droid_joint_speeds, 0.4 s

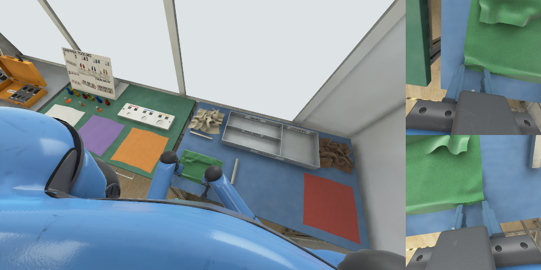R joints -50 -5 96 0 -91 51, 289 33 31, 0 0 -100, -2 -100 0, 32. L joints 6 -21 110 0 -88 -8, 298 240 31, 1 0 -100, -2 -100 0, 32. Torso joints 806. Base. Camera 95 20 896, 49 15 -86, 29 -96 0

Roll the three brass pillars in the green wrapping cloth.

[-0.01, 0.00, -0.11, 0.00, 0.11, 0.01, 0.66, 0.02, 0.01, -0.12, 0.00, 0.10, -0.02, 0.66, 0.000, 0.000, 0.000, 0.000]
